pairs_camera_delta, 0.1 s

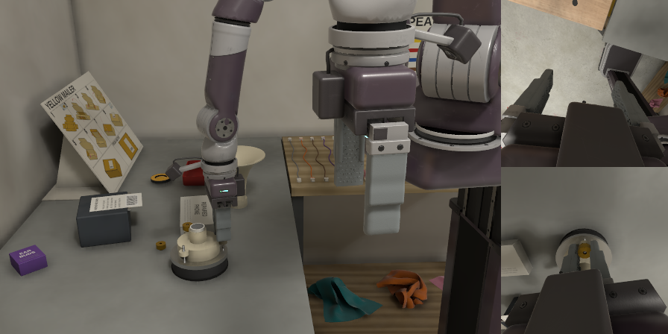R -56 128 1070, 2 94 35, 22 34 -91, 20. L 105 25 496, 3 93 36, -9 -36 93, 94. Base. Camera 1399, -3 -93 -36

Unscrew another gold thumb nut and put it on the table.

R: position x=+0 y=+1 z=+1 rotation rx=+0.0 ry=-2.1 rz=-0.8 grip=-5 | L: position x=+0 y=+0 z=+0 | base forward=+0 left=+0 turn_left=+0.0
